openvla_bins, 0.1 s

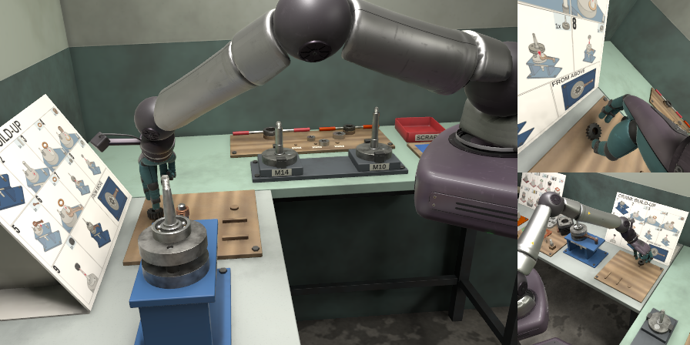R -222 56 1015, 4 92 39, -32 -36 87, 40, tips 15 20 125, 23 74 126, 6 74 125, -10 40 66, -21 39 59. Base. Camera 491, -4 -92 -40

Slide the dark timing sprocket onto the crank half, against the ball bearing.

128 131 129 128 128 128 106 128 128 128 128 128 128 128 128 128 128 128 128 128 128 128 128 128 128
